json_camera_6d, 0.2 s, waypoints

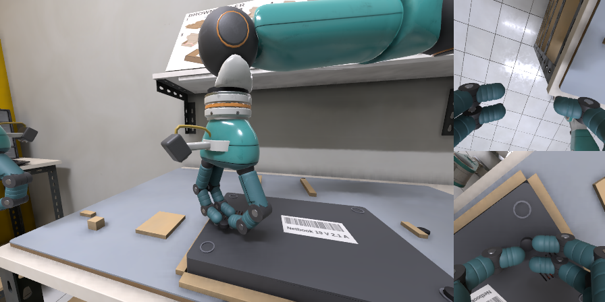R 2 105 218, 0 99 14, -69 -10 72, 5, tips 0 -13 130, 12 11 131, -12 7 130. L -382 93 238, 0 99 14, 100 0 1, 47, tips 0 32 129, 12 -31 131, -12 -31 130. Base. Head 0 8. Camera 978, 0 -99 -14
{"right": {"position": [0.002, 0.105, 0.218], "rotation": [-0.724, 0.100, -0.682, -0.690, -0.104, 0.716], "gripper": 0.005, "thumb": [0.000, -0.013, 0.130], "index": [0.012, 0.011, 0.131], "middle": [-0.012, 0.007, 0.130]}, "left": {"position": [-0.382, 0.093, 0.238], "rotation": [-0.007, -0.136, 0.991, 1.000, -0.003, 0.006], "gripper": 0.047, "thumb": [0.000, 0.032, 0.129], "index": [0.012, -0.031, 0.131], "middle": [-0.012, -0.031, 0.130]}, "base": [0.000, 0.000, 0.000], "head": [-0.002, 0.138]}

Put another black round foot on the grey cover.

{"right": {"position": [-0.016, 0.112, 0.197], "rotation": [-0.852, 0.070, -0.519, -0.524, -0.127, 0.842], "gripper": 0.002, "thumb": [0.000, -0.011, 0.128], "index": [0.012, 0.008, 0.130], "middle": [-0.012, 0.007, 0.130]}, "left": {"position": [-0.383, 0.093, 0.238], "rotation": [-0.007, -0.136, 0.991, 1.000, -0.003, 0.006], "gripper": 0.047, "thumb": [0.000, 0.032, 0.129], "index": [0.012, -0.032, 0.131], "middle": [-0.012, -0.031, 0.131]}, "base": [0.000, 0.000, 0.000], "head": [-0.001, 0.139]}
